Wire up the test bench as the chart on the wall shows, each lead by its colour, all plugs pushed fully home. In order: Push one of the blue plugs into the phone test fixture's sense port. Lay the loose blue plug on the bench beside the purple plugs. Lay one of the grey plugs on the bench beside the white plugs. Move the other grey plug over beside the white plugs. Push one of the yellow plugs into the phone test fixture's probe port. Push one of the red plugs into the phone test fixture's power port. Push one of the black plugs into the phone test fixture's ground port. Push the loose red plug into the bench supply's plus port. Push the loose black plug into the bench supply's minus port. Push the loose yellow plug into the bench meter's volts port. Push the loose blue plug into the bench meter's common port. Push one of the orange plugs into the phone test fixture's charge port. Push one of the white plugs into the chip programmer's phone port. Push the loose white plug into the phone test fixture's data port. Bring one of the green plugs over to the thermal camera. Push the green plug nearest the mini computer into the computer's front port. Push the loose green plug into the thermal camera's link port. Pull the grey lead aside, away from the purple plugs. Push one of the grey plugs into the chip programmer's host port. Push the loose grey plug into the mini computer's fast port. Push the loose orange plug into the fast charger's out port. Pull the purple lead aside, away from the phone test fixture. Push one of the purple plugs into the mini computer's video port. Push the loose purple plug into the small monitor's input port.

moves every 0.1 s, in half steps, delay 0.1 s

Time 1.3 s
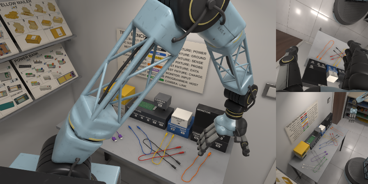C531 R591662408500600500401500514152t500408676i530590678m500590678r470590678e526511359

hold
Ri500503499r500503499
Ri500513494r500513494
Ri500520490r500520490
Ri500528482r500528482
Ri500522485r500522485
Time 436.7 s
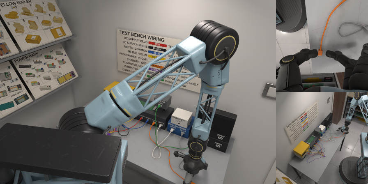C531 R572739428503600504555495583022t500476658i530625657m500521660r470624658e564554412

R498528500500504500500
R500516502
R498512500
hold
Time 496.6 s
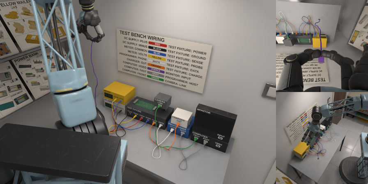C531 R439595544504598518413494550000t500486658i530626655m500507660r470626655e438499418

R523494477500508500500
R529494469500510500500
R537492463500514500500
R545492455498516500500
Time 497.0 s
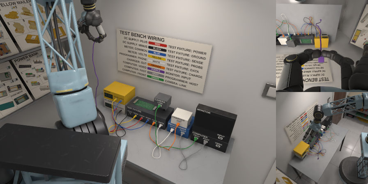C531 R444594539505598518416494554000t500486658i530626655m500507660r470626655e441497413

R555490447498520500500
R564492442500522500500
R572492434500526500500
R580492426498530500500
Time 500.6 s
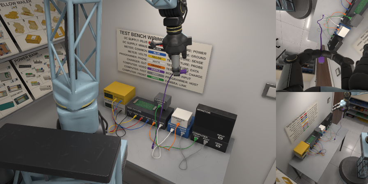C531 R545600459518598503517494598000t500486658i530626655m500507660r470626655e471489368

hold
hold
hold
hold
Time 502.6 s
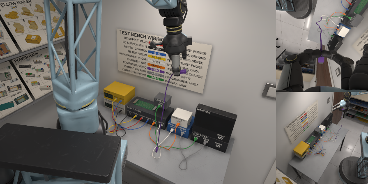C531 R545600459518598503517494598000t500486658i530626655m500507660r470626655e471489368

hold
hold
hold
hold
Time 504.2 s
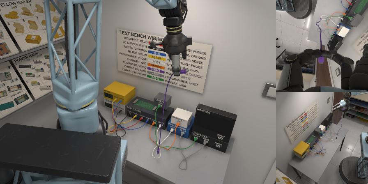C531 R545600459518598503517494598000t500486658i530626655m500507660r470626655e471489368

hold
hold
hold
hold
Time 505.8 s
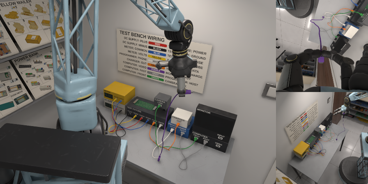C531 R554627450517598501516496599000t500486658i530626655m500507660r470626655e465491396

R533570475500496500500e512522586
R533566475500494500500
R533564477500492498500
R533562477500490498500
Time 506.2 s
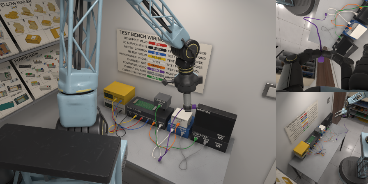C531 R561642445517598501512497599000t500486658i530626655m500507660r470626655e470495412

R533560473500488498500
R533558475500488500500
R533556477500488500500
R533556477502488500500
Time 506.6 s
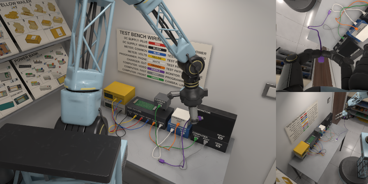C531 R567653440517599502505498600000t500486658i530626655m500507660r470626655e481499419

R533556475502488498500
R533556477500486498500
R530556483500482498500
R530556487500482500500
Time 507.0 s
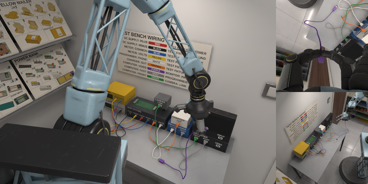C531 R574666436517598504493498600000t500486658i530626655m500507660r470626655e496504422

R532554487500482500500
R532554491502478500500
R532556499502472498500
R534558501500470498500e581532482
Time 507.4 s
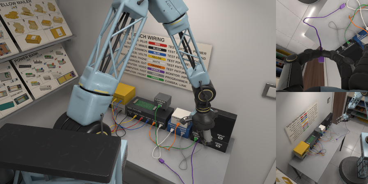C531 R581678434516599506478497597000t500486658i530626655m500507660r470626655e512510420

R534558505500468500500e580536484
R534564509500466500500
R540570509502460500500
R544576511502456500500
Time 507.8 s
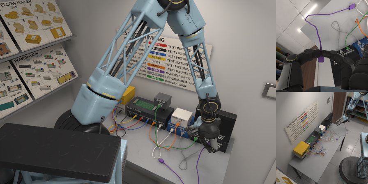C531 R588691436514599509454498589000t500486658i530626655m500507660r470626655e529519417

R553584521500450500500
R563594536500442500500
R571590556500442500500
R574578576498448500500e565594532
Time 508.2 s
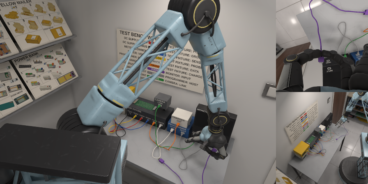C531 R598707441509599513427498569000t500486658i530626655m500507660r470626655e550536414

R570564592498454500500e542590557
R563558596496460500500
R554558581498470500500
R540560561498480500500
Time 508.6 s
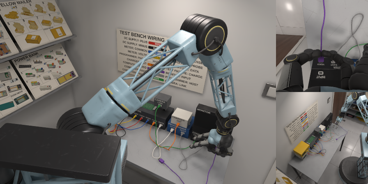C531 R613723461503599513409498541000t500486658i530626655m500507660r470626655e557554426

R525558541500488498500
R517556526
R510548516
R508540512
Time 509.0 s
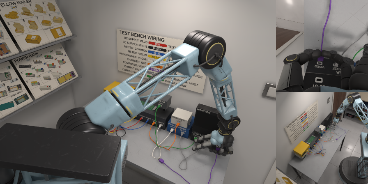C531 R618734468503599512407498536000t500486658i530626655m500507660r470626655e561567430

R504524508
hold
hold
hold
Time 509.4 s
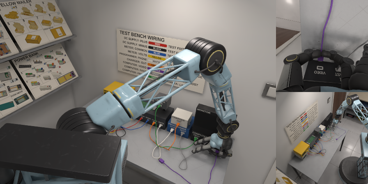C531 R618737469503599513407498536000t500486658i530626655m500507660r470626655e562570431

hold
R502494510502502498500i500499501
R503488520504506496500
R505484526504508494500
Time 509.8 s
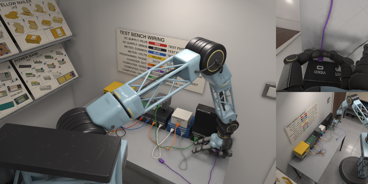C531 R619736471505599514407499538000t500486658i530625656m500507660r470626655e562569431

R505488524502508492500
R504494518
R502500512
R504504504
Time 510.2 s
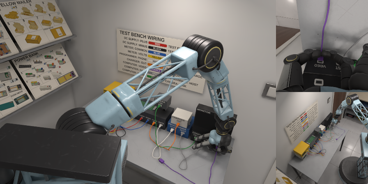C531 R619735475509599515409502541000t500486658i530625656m500507660r470626655e560568434

R504504504
R502502504
R502498506
R500498506502500502500
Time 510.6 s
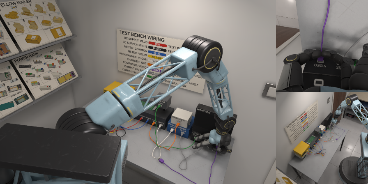C531 R620735475509599515409502541000t500486658i530625656m500507660r470626655e560569434

R498500506
R498500506502500502500
R500500508502500502500
R500498508
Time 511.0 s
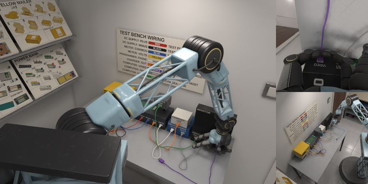C531 R620735476507598516409500541000t500486658i530625656m500507660r470626655e561569433

R502498508500498502500
hold
hold
hold
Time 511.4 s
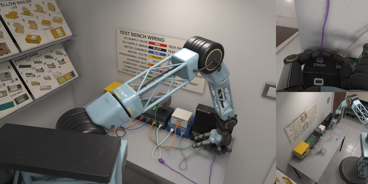C531 R620735476506599516409499541000t500486658i530625656m500507660r470626655e561569433

R500500510
R502502514
R504502516
R504500518t500502499
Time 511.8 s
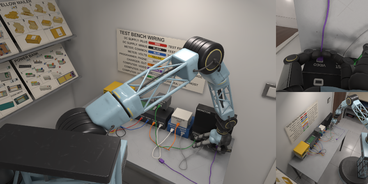C531 R620736476506599516409499541000t500485658i530625656m500507660r470626655e561570433

R506496518
R505496520
R505496520
hold
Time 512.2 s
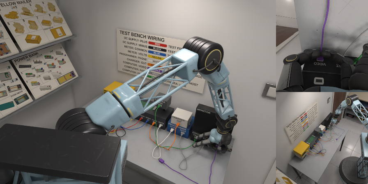C531 R620735477506599516409499541000t500485658i530625656m500507660r470626655e561570434

R502496512t500502499
hold
hold
R500498506e496500508
R498500500
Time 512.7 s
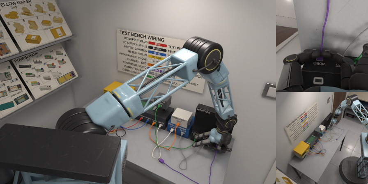C531 R620735477506598516409499541000t500485658i530625656m500506660r470626655e560570434

R498502498t500502499
R498500498500500500500
R500500500
hold
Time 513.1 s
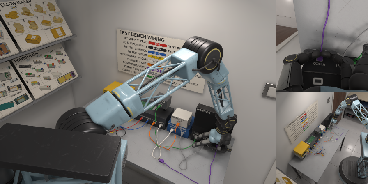C531 R620735477506598516409499541000t500485658i530625656m500506660r470626655e560570434

hold
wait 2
Rt500501500m500508500r500499501
Rt500497500m500513500
R498500498t500492500m500518500
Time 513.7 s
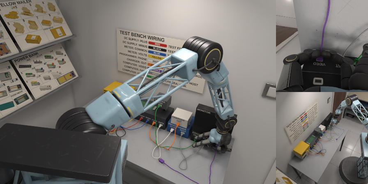C531 R620735477506598516409499541004t500485658i530625656m500512660r470626656e560570434

Rt500489500m500512500r500499501
Rt500493500m500505500
Rt500497500
Rm500499500
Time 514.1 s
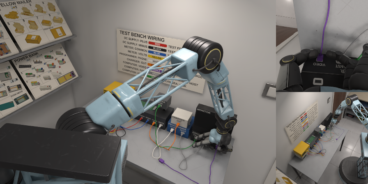C531 R620735477506598516409499541023t500476658i530625656m500522660r470625657e561570434

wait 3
R498498498
hold
R498496496
R498492496
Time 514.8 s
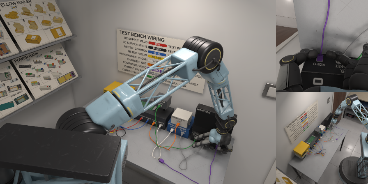C531 R620735476506598516409499541023t500476658i530625656m500522660r470625657e560569434

R498474496
R498446498
R496414500
R494386500500498500500e458416491
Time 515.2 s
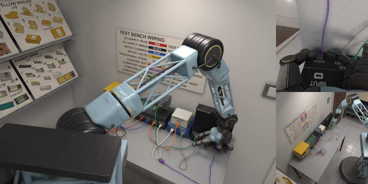C531 R619728476507598516409499541023t500476658i530625656m500522660r470625657e558561432

R470392493498486502500
R430422482494468504500
R395460473492454506500
R377484471492446506500
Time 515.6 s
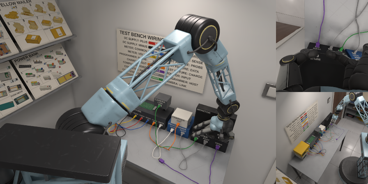C531 R607708473502599515403499522023t500476658i530625656m500522660r470625657e549544427

R371498469490442504500e487458464
R369502468490440504500e491466464
R369502470490442504500e489470472
R369502472490442504500e482470486
